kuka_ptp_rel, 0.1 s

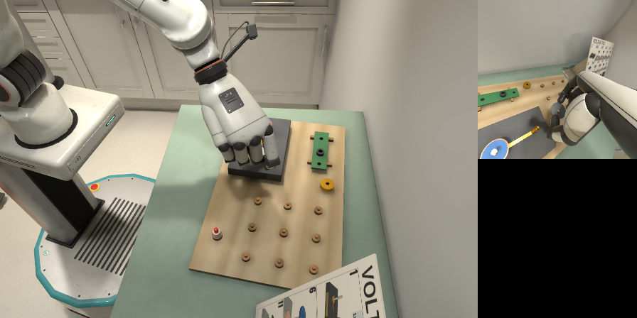R joints -6 12 110 -54 39 75, 683 4 114, 12 10 -99, 73 -68 2, 19, tips 24 39 155, 24 95 156, 9 63 93, -14 60 83, -31 58 75. Torso joints 501. Camera 829 -446 670, -25 59 -77, 94 33 -5

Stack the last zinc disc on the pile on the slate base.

PTP_REL {A1 -2.44, A2 -0.17, A3 0.15, A4 -0.82, A5 0.89, A6 1.36}
GRIP(4.4)
